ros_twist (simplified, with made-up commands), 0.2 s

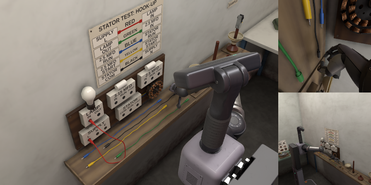R 524 -473 31, 1 -66 -75, 100 7 -5, 8, tips 14 25 90, 15 55 92, 5 36 62, -8 34 55. Base. Camera -167 515 1181, 52 -50 -70, -70 -71 -1

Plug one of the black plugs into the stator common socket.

twist: {linear: {x: 0.057, y: -0.002, z: -0.065}, angular: {x: 0.00, y: 0.00, z: -0.16}}
gripper: {position: 0.008}
thumb: {thumb_x: 0.000, thumb_y: 0.000, thumb_z: 0.000}
index: {index_x: 0.000, index_y: 0.000, index_z: 0.000}
middle: {middle_x: 0.000, middle_y: 0.000, middle_z: 0.000}
ring: {ring_x: 0.000, ring_y: 0.000, ring_z: 0.000}
cmd_vel: {linear: {x: 0.000, y: 0.000}, angular: {z: 0.00}}
